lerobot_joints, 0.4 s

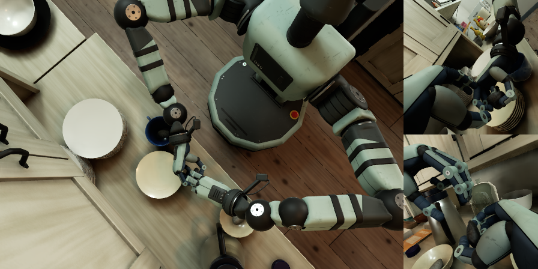R joints 108 31 56 113 -21 19 -11, 495 97 145, -9 96 -27, 97 15 19, 7, tips 15 25 91, 15 50 91, 5 38 54, -8 36 48. L joints 137 53 58 108 23 -29 -74, 493 103 195, 14 -32 -94, -37 86 -35, 40, tips 12 -14 104, 20 -66 106, 5 -66 106, -8 -34 55. Torso joints 577. Camera 475 94 1048, -8 -10 -99, -73 68 -1
{"right_j1.pos": 108.1, "right_j2.pos": 30.8, "right_j3.pos": 55.8, "right_j4.pos": 113.1, "right_j5.pos": -20.6, "right_j6.pos": 18.9, "right_j7.pos": -11.2, "right_grip.pos": 8, "right_thumb_x.pos": 15.0, "right_thumb_y.pos": 24.6, "right_thumb_z.pos": 90.6, "right_index_x.pos": 15.4, "right_index_y.pos": 50.3, "right_index_z.pos": 91.2, "right_middle_x.pos": 5.3, "right_middle_y.pos": 37.7, "right_middle_z.pos": 53.6, "right_ring_x.pos": -8.5, "right_ring_y.pos": 35.6, "right_ring_z.pos": 48.4, "left_j1.pos": 136.8, "left_j2.pos": 52.6, "left_j3.pos": 58.0, "left_j4.pos": 108.1, "left_j5.pos": 22.9, "left_j6.pos": -29.2, "left_j7.pos": -74.5, "left_grip.pos": 49, "left_thumb_x.pos": 12.3, "left_thumb_y.pos": -13.5, "left_thumb_z.pos": 104.5, "left_index_x.pos": 20.0, "left_index_y.pos": -65.6, "left_index_z.pos": 105.8, "left_middle_x.pos": 5.5, "left_middle_y.pos": -65.8, "left_middle_z.pos": 105.6, "left_ring_x.pos": -8.3, "left_ring_y.pos": -33.9, "left_ring_z.pos": 55.3, "t1.pos": 577.4}

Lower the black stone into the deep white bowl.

{"right_j1.pos": 108.1, "right_j2.pos": 30.7, "right_j3.pos": 55.8, "right_j4.pos": 113.0, "right_j5.pos": -20.5, "right_j6.pos": 19.0, "right_j7.pos": -11.0, "right_grip.pos": 0, "right_thumb_x.pos": 14.3, "right_thumb_y.pos": 28.4, "right_thumb_z.pos": 88.6, "right_index_x.pos": 16.0, "right_index_y.pos": 46.9, "right_index_z.pos": 89.6, "right_middle_x.pos": 5.4, "right_middle_y.pos": 37.5, "right_middle_z.pos": 54.6, "right_ring_x.pos": -8.4, "right_ring_y.pos": 34.8, "right_ring_z.pos": 49.0, "left_j1.pos": 133.4, "left_j2.pos": 52.6, "left_j3.pos": 58.3, "left_j4.pos": 106.4, "left_j5.pos": 19.5, "left_j6.pos": -31.3, "left_j7.pos": -75.0, "left_grip.pos": 43, "left_thumb_x.pos": 12.3, "left_thumb_y.pos": -16.0, "left_thumb_z.pos": 104.5, "left_index_x.pos": 20.0, "left_index_y.pos": -62.6, "left_index_z.pos": 105.8, "left_middle_x.pos": 5.5, "left_middle_y.pos": -63.3, "left_middle_z.pos": 105.6, "left_ring_x.pos": -8.3, "left_ring_y.pos": -33.9, "left_ring_z.pos": 55.4, "t1.pos": 577.4}
